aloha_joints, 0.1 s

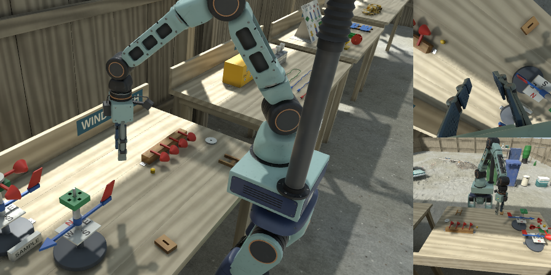R joints -36 28 -13 107 8 45 151, 461 207 220, 3 1 -100, -75 66 -2, 55. Torso joints 421. Base. Camera -249 1006 919, 39 -76 -52, -86 -50 9
[-0.630, 0.488, -0.221, 1.864, 0.139, 0.778, 2.632, 0.40, 0.421, 0.000, 0.000, 0.000]

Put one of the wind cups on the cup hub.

[-0.554, 0.501, -0.282, 1.915, 0.191, 0.725, 2.678, 0.40, 0.421, 0.000, 0.000, 0.000]
